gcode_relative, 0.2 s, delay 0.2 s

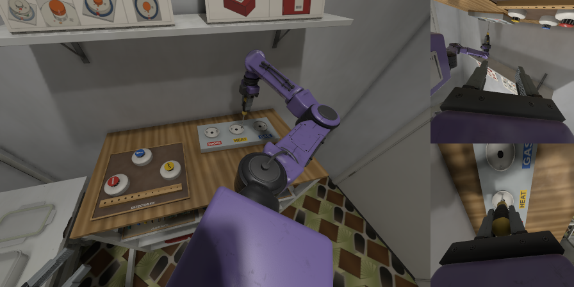R 237 -706 213, 1 -1 -100, -72 70 -1, 30. L 396 81 194, 0 -100 -6, 100 0 0, 60. Base. Head -62 49. Camera 85 -68 646, 30 -58 -75, -89 -46 0

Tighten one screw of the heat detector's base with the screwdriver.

T1 G91 G1 X0.9 Y0.1 Z0.4 A0.0 B0.1 C-21.8 S20.5
